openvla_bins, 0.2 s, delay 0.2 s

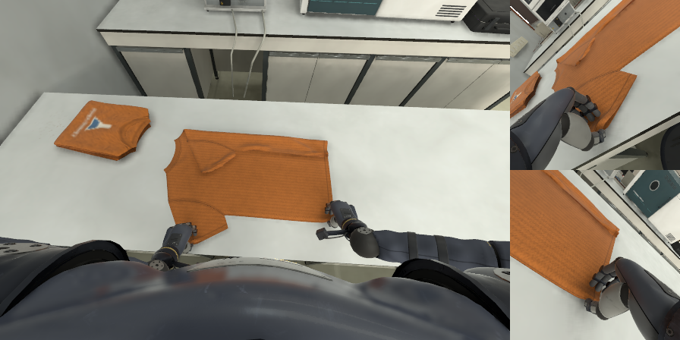R 273 172 712, 1 43 90, 5 -90 43, 22, tips 15 27 124, 21 65 125, 4 63 125, -12 63 122, -27 66 110. L -220 241 675, 0 43 90, -5 90 -43, 23, tips 15 -26 124, 21 -65 125, 4 -63 125, -13 -63 122, -28 -65 109. Base. Head 3 62. Camera 725, 0 -47 -88

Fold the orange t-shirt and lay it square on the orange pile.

129 126 129 128 128 128 22 128 130 128 128 126 128 128 126 128 128 125 128 128 125 128 128 126 130 128 128 128 27 128 125 128 128 130 128 128 130 128 128 130 128 128 131 128 128 128 128 128 128
